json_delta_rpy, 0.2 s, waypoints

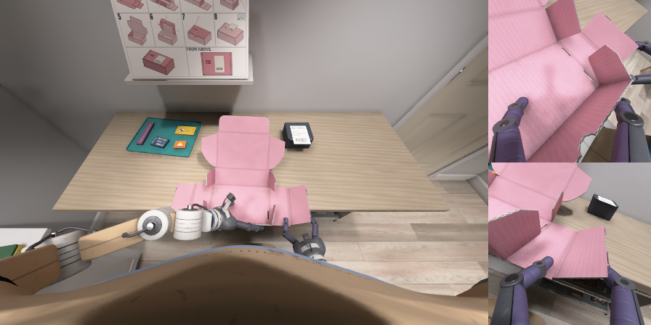R 245 -187 866, 90 10 -42, 22 -95 24, 51, tips 0 -34 146, 0 34 147. L 255 -3 877, 31 -60 -74, -67 -69 28, 126, tips 0 74 146, 0 -74 146. Base. Head 0 56. Camera 83 -1 1473, 56 0 -83, 0 -100 0

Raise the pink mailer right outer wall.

{"right": {"position": {"x": 3.8, "y": 4.0, "z": 6.8}, "rotation": {"roll": -15.8, "pitch": -0.5, "yaw": 7.4}, "grip": 0.39, "thumb": {"thumb_x": 0.0, "thumb_y": 1.9, "thumb_z": -0.2}, "index": {"index_x": 0.0, "index_y": 0.3, "index_z": 0.0}}, "left": {"position": {"x": -2.8, "y": 2.7, "z": -8.1}, "rotation": {"roll": -0.8, "pitch": 2.5, "yaw": 1.0}, "thumb": {"thumb_x": 0.0, "thumb_y": -1.3, "thumb_z": 0.6}, "index": {"index_x": 0.0, "index_y": -0.2, "index_z": 0.8}}}
